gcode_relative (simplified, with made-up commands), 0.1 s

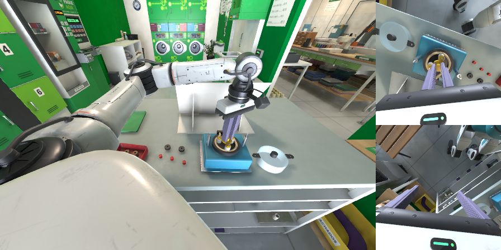R 397 -333 1138, 0 0 -100, 0 100 0, 128. L 480 222 978, 0 0 -100, -97 25 0, 16. Base. Head 48 39. Camera 127 64 1324, 52 58 -63, 74 -67 0

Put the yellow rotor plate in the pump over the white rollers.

T2 G91 G1 X0.0 Y0.0 Z0.0 A0.0 B0.0 C0.0 S31.4
